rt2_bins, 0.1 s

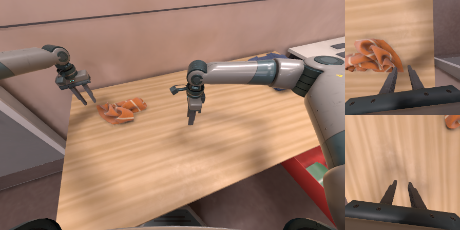R 557 -87 892, 0 0 -100, 100 2 0, 40. L 673 449 900, 1 -5 -100, -37 93 -5, 37. Base. Head 0 50. Camera 134 2 1433, 64 0 -77, 0 -100 0

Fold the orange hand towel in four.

0 128 128 128 128 128 128 176 128 128 128 128 128 128 181 128 128 128 128 128
